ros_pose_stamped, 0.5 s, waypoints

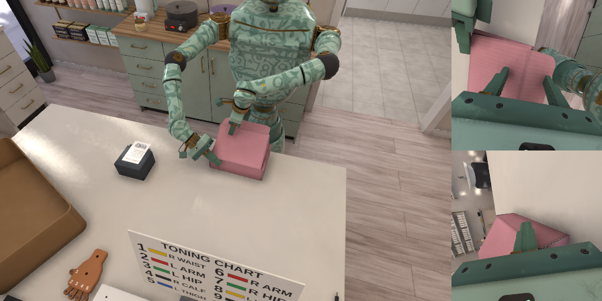R 626 -81 66, 15 82 -56, 20 -58 -79, 0. L 488 -55 158, -14 -25 -96, -99 0 15, 68. Base. Camera 1275 154 938, -63 -19 -76, -29 96 -1
right_pose: {position: {x: 0.6258, y: -0.0812, z: 0.0665}, orientation: {x: -0.880, y: -0.056, z: -0.115, w: 0.456}}
right_gripper: {position: 0.0000}
left_pose: {position: {x: 0.4877, y: -0.0554, z: 0.1582}, orientation: {x: 0.705, y: -0.694, z: 0.036, w: 0.140}}
left_gripper: {position: 0.0682}
base: {forward: 0.0000, left: 0.0000, turn_left: 0.000}

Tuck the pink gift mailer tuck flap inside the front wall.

right_pose: {position: {x: 0.6222, y: -0.0825, z: 0.0656}, orientation: {x: -0.881, y: -0.044, z: -0.121, w: 0.455}}
right_gripper: {position: 0.0002}
left_pose: {position: {x: 0.4855, y: -0.0583, z: 0.1445}, orientation: {x: 0.679, y: -0.718, z: 0.150, w: 0.030}}
left_gripper: {position: 0.0592}
base: {forward: 0.0000, left: 0.0001, turn_left: 0.000}
